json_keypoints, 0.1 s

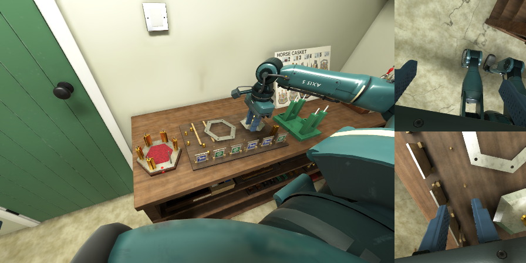R 369 -433 117, 0 0 -100, 94 -34 0, 31. L 304 263 233, 1 0 -100, 0 -100 0, 110. Base. Head -29 43. Camera 101 -41 485, 63 -36 -69, -49 -87 0
{"right": {"points": [368.9, -433.5, 236.6, 344.8, -424.8, 116.7, 392.5, -442.1, 116.6]}, "left": {"points": [303.0, 262.1, 353.0, 303.9, 197.6, 232.7, 303.8, 327.6, 233.2]}, "base": [0.0, 0.0, 0.000], "head": [-0.514, 0.758]}

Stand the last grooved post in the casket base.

{"right": {"points": [359.0, -490.0, 230.0, 334.6, -482.3, 110.0, 383.0, -497.2, 109.9]}, "base": [-0.2, -0.2, 0.000]}
